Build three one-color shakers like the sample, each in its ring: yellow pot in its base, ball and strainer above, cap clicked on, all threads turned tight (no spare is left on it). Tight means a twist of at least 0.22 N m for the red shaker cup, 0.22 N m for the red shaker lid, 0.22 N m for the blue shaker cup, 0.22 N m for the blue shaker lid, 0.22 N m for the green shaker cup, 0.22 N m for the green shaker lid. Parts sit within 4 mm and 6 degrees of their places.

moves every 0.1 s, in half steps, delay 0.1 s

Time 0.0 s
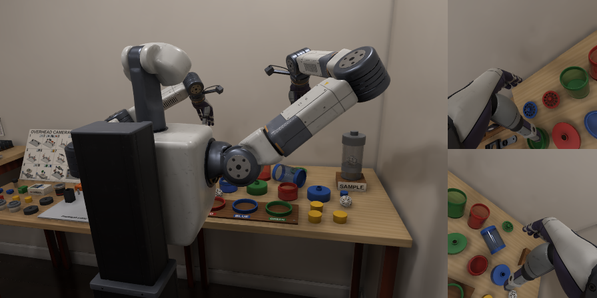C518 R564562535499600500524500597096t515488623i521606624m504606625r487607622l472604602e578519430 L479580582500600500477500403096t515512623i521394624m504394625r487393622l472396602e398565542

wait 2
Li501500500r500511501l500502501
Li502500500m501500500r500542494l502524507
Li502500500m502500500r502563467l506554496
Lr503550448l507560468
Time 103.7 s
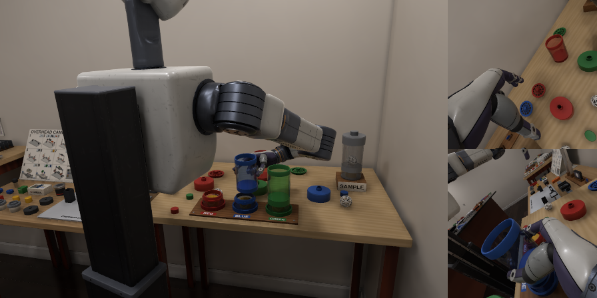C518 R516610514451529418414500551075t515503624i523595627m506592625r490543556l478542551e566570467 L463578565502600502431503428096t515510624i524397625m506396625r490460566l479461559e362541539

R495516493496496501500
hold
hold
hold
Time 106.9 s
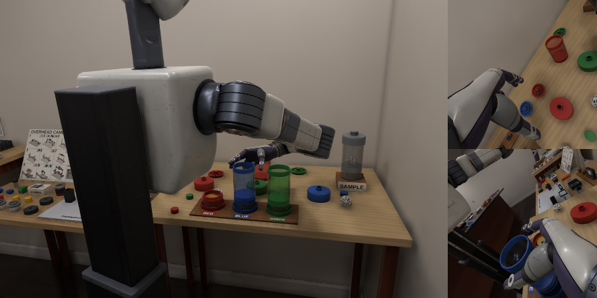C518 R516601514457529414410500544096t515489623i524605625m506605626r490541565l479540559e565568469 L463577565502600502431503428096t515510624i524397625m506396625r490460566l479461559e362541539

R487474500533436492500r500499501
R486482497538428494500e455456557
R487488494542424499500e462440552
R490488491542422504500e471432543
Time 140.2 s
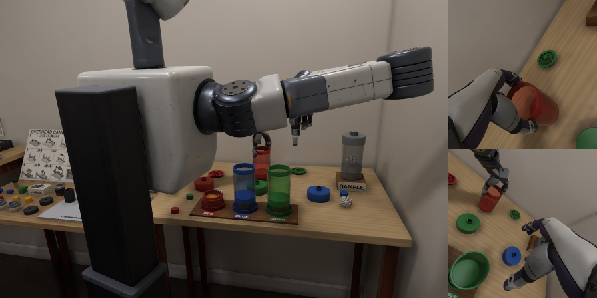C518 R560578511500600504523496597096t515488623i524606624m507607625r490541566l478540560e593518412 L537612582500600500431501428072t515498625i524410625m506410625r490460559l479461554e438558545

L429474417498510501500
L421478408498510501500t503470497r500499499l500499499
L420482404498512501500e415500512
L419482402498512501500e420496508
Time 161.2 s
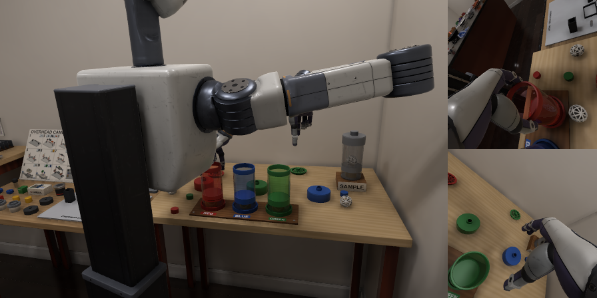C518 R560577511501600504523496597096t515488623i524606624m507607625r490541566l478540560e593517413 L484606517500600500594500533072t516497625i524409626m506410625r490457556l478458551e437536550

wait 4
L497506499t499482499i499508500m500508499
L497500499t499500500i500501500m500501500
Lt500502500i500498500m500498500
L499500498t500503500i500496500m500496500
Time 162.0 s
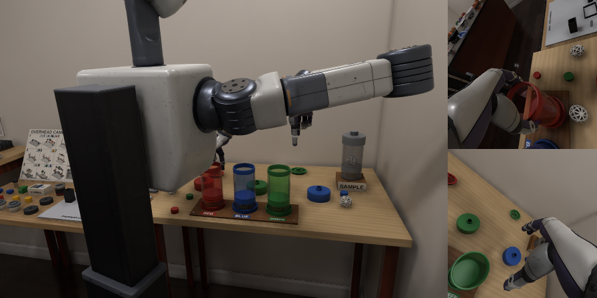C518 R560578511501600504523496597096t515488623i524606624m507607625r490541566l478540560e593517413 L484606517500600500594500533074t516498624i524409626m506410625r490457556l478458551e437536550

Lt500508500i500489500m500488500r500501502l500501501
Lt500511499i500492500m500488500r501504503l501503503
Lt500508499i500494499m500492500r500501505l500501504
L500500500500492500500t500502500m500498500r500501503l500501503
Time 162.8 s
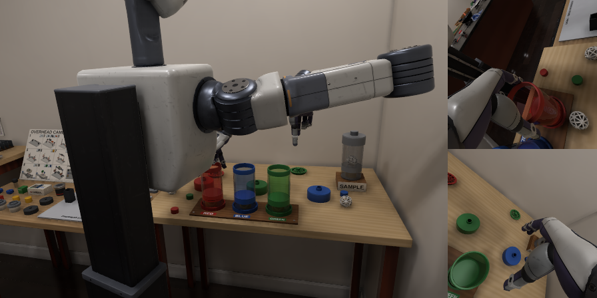C518 R560578511500600504523496597096t515488623i524606624m507607625r490541566l478540560e593517413 L484606517500600500581500559096t515509624i524400626m506396625r490459563l479461558e432537551

L499500503499382498500e399508514
L501500502499382498500i500497499r500501501
L501500502499382498500r500501501e394496503
L499500503499384498500
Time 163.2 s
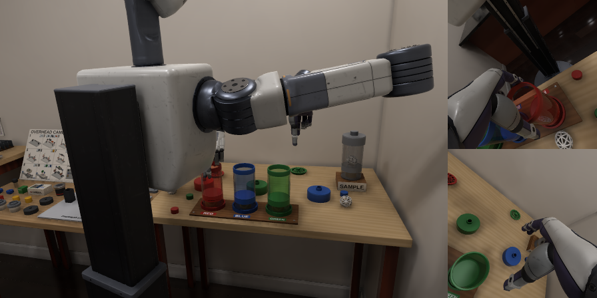C518 R560577512501600504523496597096t515488623i524606624m507607625r490541566l478540560e593517413 L484606518500600501510499599096t515509624i524400626m506396625r490459565l479461559e413539554

L499500503499384498500e401482492
L499500503499386498500e417462490
L498500501499402498500i500497499
L497498499499420498500e465460492
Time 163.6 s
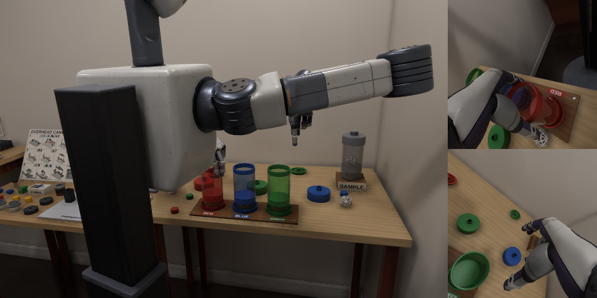C518 R560578512500600504523496597096t515488623i524606624m507607625r490541566l478540560e593517412 L484606518499600501435499576096t515509624i524399626m506396625r490460566l479461559e394535553

L499500498500428500500e470488494
Re500498500 L499500498500428500500e467528491
L499502498500424500500e465572487
L498500501499422498500e470594481
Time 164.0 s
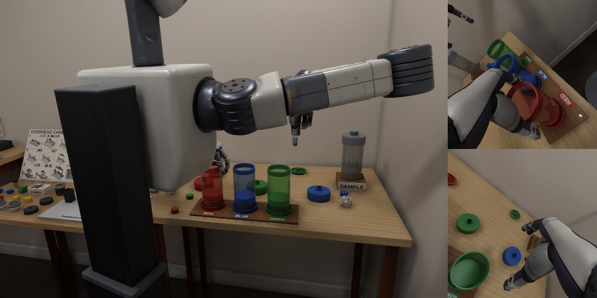C518 R560578511500600504523496597096t515488623i524606624m507607625r490541566l478540560e593517412 L484606518499600500405499533096t515509624i524398626m506396625r490460566l479461559e387533551

L499500503500412500500e484610480
L499500503502400499500
L501498502502408499500
L503496503501448497500
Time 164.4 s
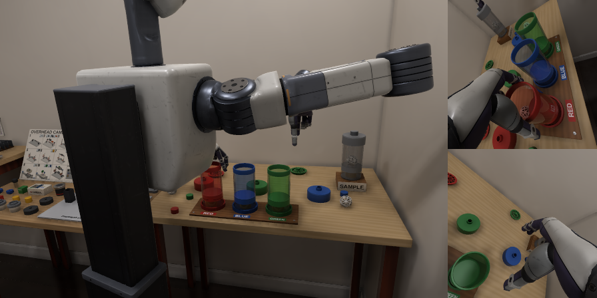C518 R560577511501600504523496597096t515488623i524606624m507607625r490541566l478540560e593517413 L483606518499600499404499473096t515509624i524398626m506396625r490460566l479461559e385552548

L503500501502482499500
hold
hold
Li500499500
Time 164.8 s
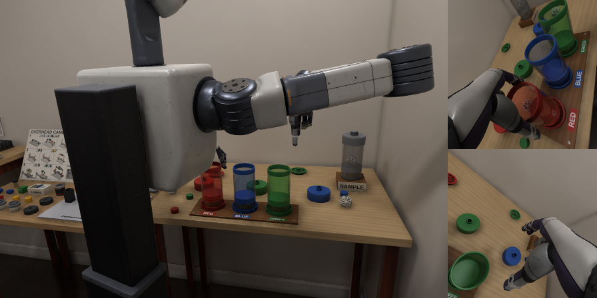C518 R560578512501600504523496597096t515488623i524606624m507607625r490541566l478540560e593517413 L483606518500600500413501451096t515509624i524398626m506396625r490460566l479461559e389557548

hold
hold
hold
hold
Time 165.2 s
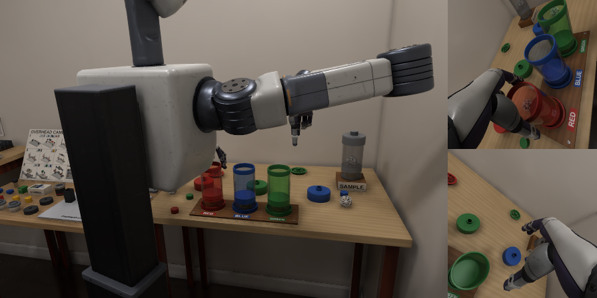C518 R560578511501600504523496597096t515488623i524606624m507607625r490541566l478540560e593517413 L483606518500600500413500451096t515509624i524397625m506396625r490460566l479461559e389557548

hold
Lt500499500i500501500m500501500
Lt500493501i500504500m500505500
Lt500493501i500505500
Lt500494500i500505500m500505500
Lt500496500i500505500m500505500
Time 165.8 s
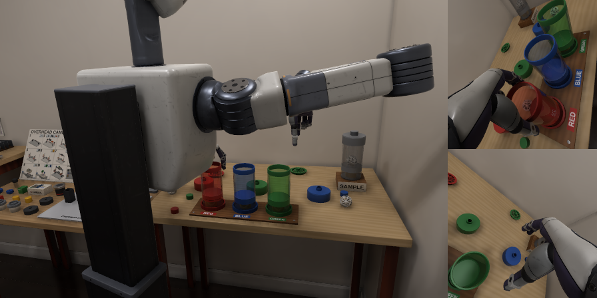C518 R560578511501600504523496597096t515488623i524606624m507607625r490541566l478540560e593517413 L483606518500600500413500451086t515503625i524402625m506401625r490460566l479461559e389557548

Lt500496500i500505500m500505500
Lt500495500i500504500m500505500
Lt500495500i500504500m500505500
Lt500501500i500499500m500505500
Lt500493500i500503500m500503500
Lt501479500i499509501m500508500r500500498l500499498
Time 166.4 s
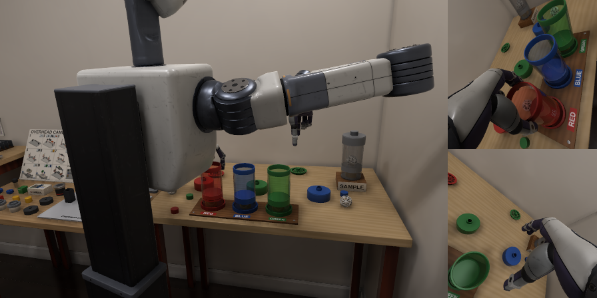C518 R560578511501600504523496597096t515488623i524606624m507607625r490541566l478540560e593517413 L483606518500600500413500451076t515499624i524407625m506408625r490460566l479461559e389557548

Lt502466497i499516500m500514498r500500497l500500497
Lt502465496i499517500m500517498r500500497l501500497
L500504500t502465496i499519500m500518498r500500497l501499497
L500512500r500500497l501499498
L500514500498526501500t502465495r500500497l500500498
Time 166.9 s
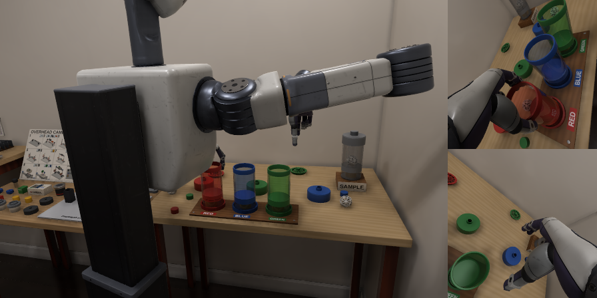C518 R560578511501600504523496597096t515488623i524606624m507607625r490541566l478540560e593517413 L483606518500600501413500451072t515496625i524409626m506409625r490460562l479461556e389557548

L500514500499568503500i499517500r500500497l500500498
L500514500499594503500e463438505
L500514500498600501500r500499497l500499498e490412514
L502514499498594501500e521394522
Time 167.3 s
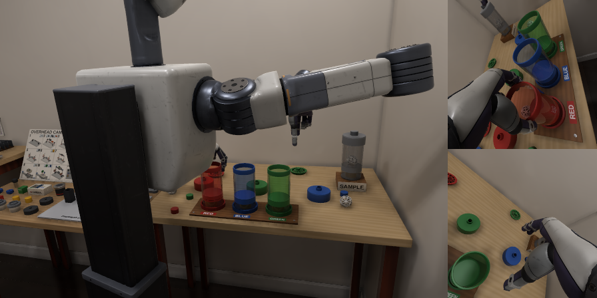C518 R560577511501600504523496597096t515488623i524606624m507607625r490541566l478540560e593517413 L483606518500600501401500486072t514496624i524409626m506409625r490460559l479460553e383550548

L500512500498582501500e539406520
L501512502499574503500r499499499l500499499e537450514
L503512501499574503500e533504509
L502512499498582501500
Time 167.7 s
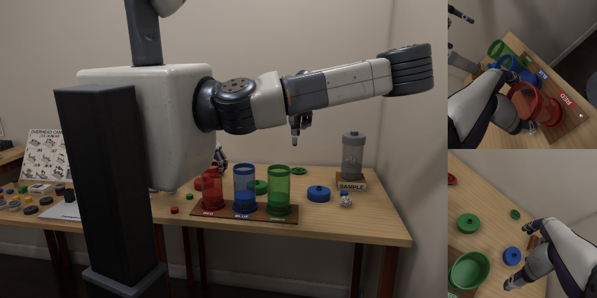C518 R560578511501600504523496597096t515488623i524606624m507607625r490541566l478540560e593517413 L484606518500600501410500544072t515496624i524409626m506409625r490459557l479459552e388532551

L501512497498590501500r500498499
L501512497498598501500
L503512497499604503500e584524509
L502524495501592502500e583522506
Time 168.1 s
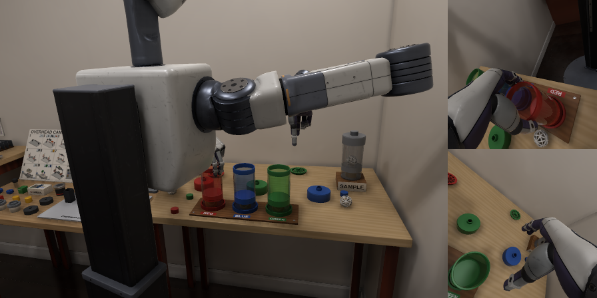C518 R560577512501600504523496597096t515488623i524606624m507607625r490541566l478540560e593517413 L484606518501600500450500587072t516496624i524409626m506410625r490457556l478459551e397538553

L502542495500568500500e566524501
L499548496501572502500e570524498
L499540498499594503500e592518494
L499528498499614503500e605508489
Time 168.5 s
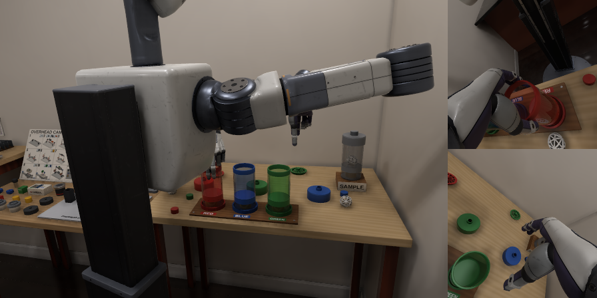C518 R560577511501600504523496597096t515488623i524606624m507607625r490541566l478540560e593517413 L484609518501600501503499600072t517498624i525411626m506411625r490457556l478459551e411541554

L499528496501622502500e609502483
L499528496501624504500e599502479
L497528497501622504500e592496477
L497526497501590502500e560500482
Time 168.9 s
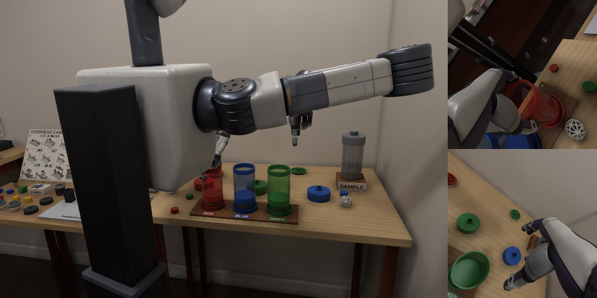C518 R560578511501600504523496597096t515488623i524606624m507607625r490541566l478540560e593517413 L484609517501600500574499567071t520497624i524410626m505411625r490457555l478459551e430539551

L497526499501546502500
hold
hold
hold
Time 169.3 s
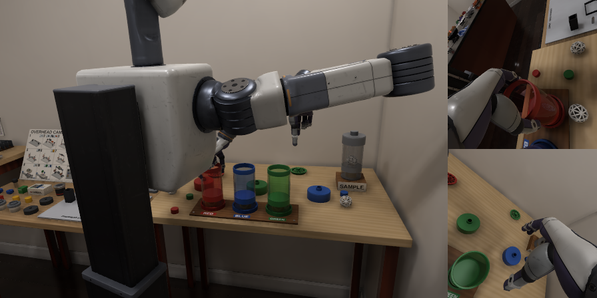C518 R560577511501600504523496597096t515488623i524606624m507607625r490541566l478540560e593517413 L484609517501600500594500534071t521497624i524410626m505411625r490457555l478459551e438538549

hold
hold
hold
hold
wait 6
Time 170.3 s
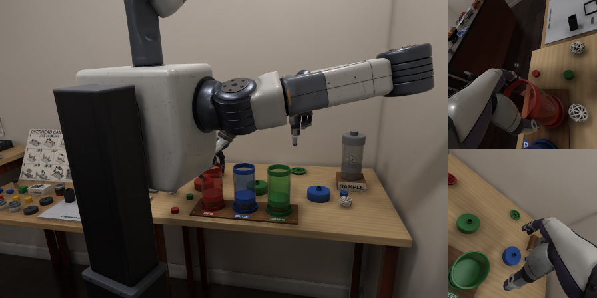C518 R560577511501600504523496597096t515488623i524606624m507607625r490541566l478540560e593517413 L484609517500600500594500533071t521497624i524410626m505411625r490457556l478459551e438538549

hold
hold
hold
hold
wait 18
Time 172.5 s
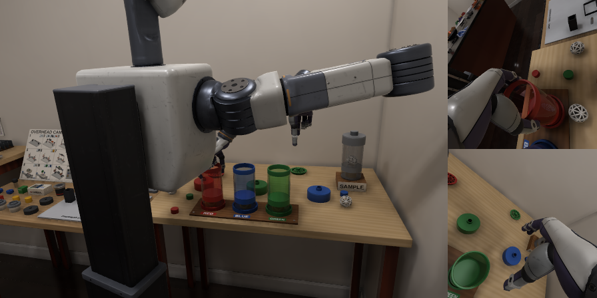C518 R560577511501600504523496597096t515488623i524606624m507607625r490541566l478540560e593517413 L484609517500600500594500533071t520497624i524410626m505411625r490457556l478459551e438538549

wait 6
L500520500t498480499i499509500m500509499
L500512500t500498500i500501500m500501500
L500506500t500502500i500498500m500498500
L500500500t500504500i500497500m500497500
Lt499510499i500491500m500492500r500501502l500501501
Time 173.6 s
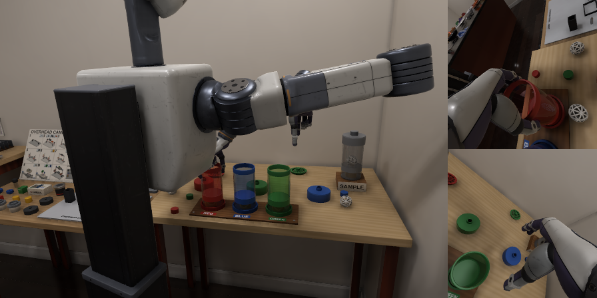C518 R560578511501600504523496597096t515488623i524606624m507607625r490541566l478540560e593517413 L484609517500600500594500533076t520499624i524408625m505409624r490457556l478459551e438538549

Lt497516498i499489500m501484501r500502505l500501503
Lt496511499m501487501r500504507l500501503
L500498500i500495499m501493500r500502508l501501505
L500490500t498499500r500500508
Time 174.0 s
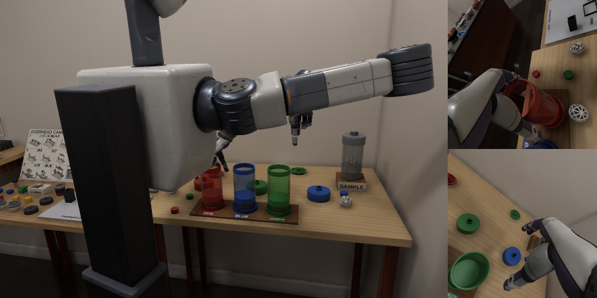C518 R560577511501600504523496597096t515488623i524606624m507607625r490541566l478540560e593517413 L484609517500600500594500533096t517514622i524396625m506394626r490460562l478460554e438538549

L500478500r500499507l500500503
L500460500r500500502l500500502e499464503
L500448500r500500498e503440501
Re500502500 L500452500r500500498e503446501
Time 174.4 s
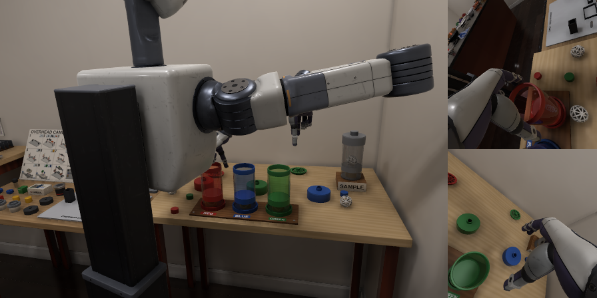C518 R560578512501600504523496597096t515488623i524606624m507607625r490541566l478540560e593517413 L484603517500600500595500533096t515513623i524394624m506393625r490460568l478460558e438534550

L500468500l500500501e499468498
Re499508498 L500486500r500500499
hold
hold
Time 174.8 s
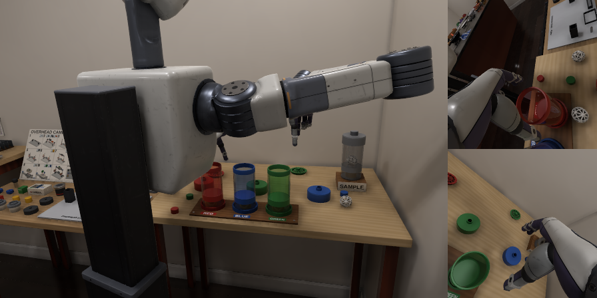C518 R560577511500600504523496597096t515488623i524606624m507607625r490541566l478540560e593518412 L484597517500600500595500533096t515513623i524394624m506393625r490460566l478460559e438526549

hold
hold
hold
L500500500
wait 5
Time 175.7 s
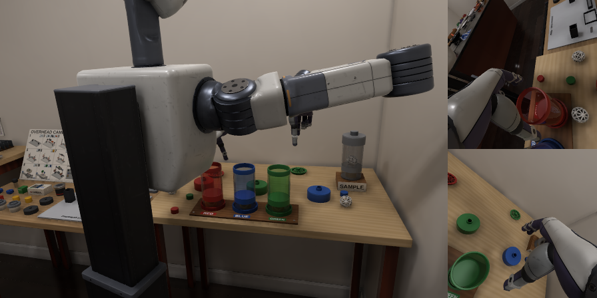C518 R560577511501600504523496597096t515488623i524606624m507607625r490541566l478540560e593517413 L484597517500600500595500533096t515513623i524394624m506393625r490460566l478460559e438526549

L488494509500492500500t500491502i500504501m500505500
L472486521500480500500t500482502i500512501m500513500
L447472541500464500500i500513501m500512500
L428464554500450500500t499488500i500511500m500512500
